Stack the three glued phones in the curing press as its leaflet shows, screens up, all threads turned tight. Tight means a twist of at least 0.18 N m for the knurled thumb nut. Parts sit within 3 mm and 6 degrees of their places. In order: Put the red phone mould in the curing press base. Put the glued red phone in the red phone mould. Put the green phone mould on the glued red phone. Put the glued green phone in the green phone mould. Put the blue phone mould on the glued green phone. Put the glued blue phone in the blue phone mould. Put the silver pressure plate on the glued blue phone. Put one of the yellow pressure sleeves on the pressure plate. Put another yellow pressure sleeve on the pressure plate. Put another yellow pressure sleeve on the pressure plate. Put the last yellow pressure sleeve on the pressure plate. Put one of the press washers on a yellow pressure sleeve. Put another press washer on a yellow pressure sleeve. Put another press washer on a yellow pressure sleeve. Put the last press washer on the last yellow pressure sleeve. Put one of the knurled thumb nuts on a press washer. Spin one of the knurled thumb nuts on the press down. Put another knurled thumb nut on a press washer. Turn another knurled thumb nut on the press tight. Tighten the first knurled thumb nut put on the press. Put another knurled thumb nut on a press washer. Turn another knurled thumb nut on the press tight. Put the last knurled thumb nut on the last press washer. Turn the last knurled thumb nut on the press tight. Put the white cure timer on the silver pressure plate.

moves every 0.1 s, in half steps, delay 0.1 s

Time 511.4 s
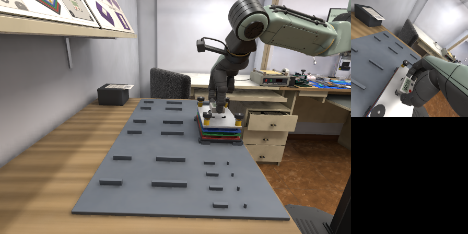C521 R536548402500600500501500600050t520521649i531590650m508590650r486552568e622494398

R501512501
R501512501500498500500
R500508500
R500506500
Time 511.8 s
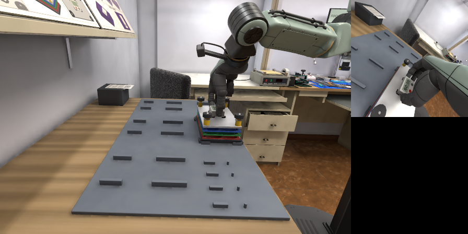C521 R536551402500600500500500600050t520521649i531590650m508590650r486552568e622494399

hold
hold
hold
Rt500509499i499496499m500496499
Rt500503500i500499500m500498500
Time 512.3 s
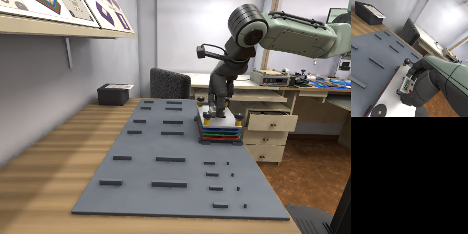C521 R536551402500600500500500600050t520521649i531590650m508590650r486552568e622494399

Rt500499500i500501500m500501500
hold
Rt500499500i500501500m500501500
Ri500501500m500501500
Rt500497500i500503500m500503500
Rt500494500i500506500m500506500r500499503
Rt500496500i500505500r501498507
Rr501497508
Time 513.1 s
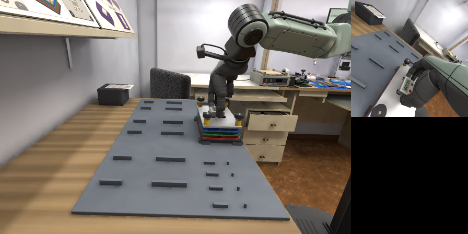C521 R536551402500600500500500600059t520517649i531595650m508595650r486551568e622494399

Rr500498507
Rr500499505
Rr500500503
hold
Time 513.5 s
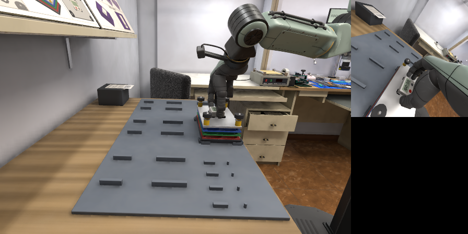C521 R536551402500600500500500600064t519515649i531597650m508598650r486548578e622494399

hold
R497484494500494500500
R494466489500486500500
R488454483500478500500
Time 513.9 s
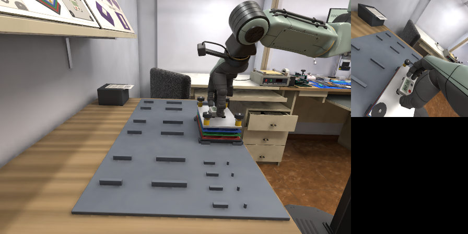C521 R535549401500600500496500600064t519515649i531597650m508598650r487548579e622494398

R485448478500470500500
R482448472500464500500
R482450472500462500500
R482452475500464500500
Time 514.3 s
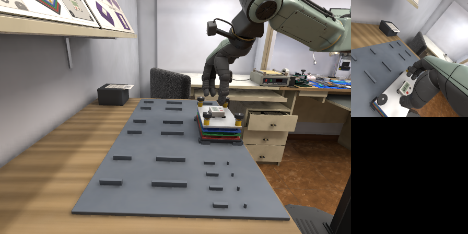C521 R532538396500600500473500596064t519515649i531597650m508598650r487548579e624495398

R482454475500464500500
R481454474500464500500
R482456475500466500500
R485462478497470500500
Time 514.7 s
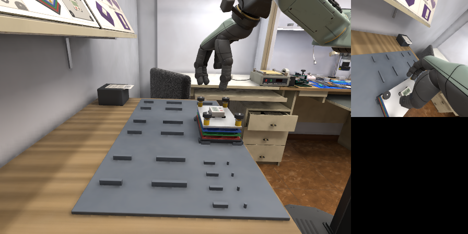C521 R528527391500600501447500585064t519515649i531597650m508598650r487548579e624495397

R488472481497474500500
R493484490500486500500
hold
hold
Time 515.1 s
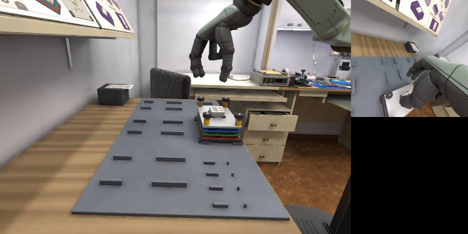C521 R526522387500600500435500576064t519515649i531597650m508598650r487548579e624494397

hold
hold
hold
hold
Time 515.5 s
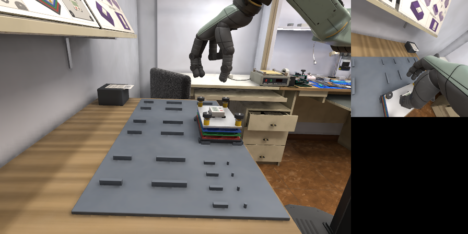C521 R526522387500600500435500576064t519515649i531597650m508598650r487548579e624494397

hold
hold
hold
hold
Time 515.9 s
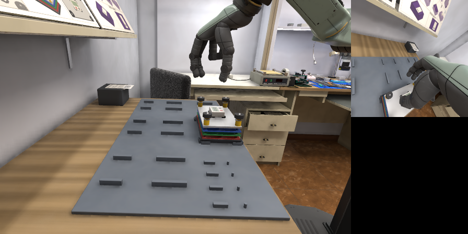C521 R526522387500600500435500576064t519515649i531597650m508598650r487548579e624494397

done
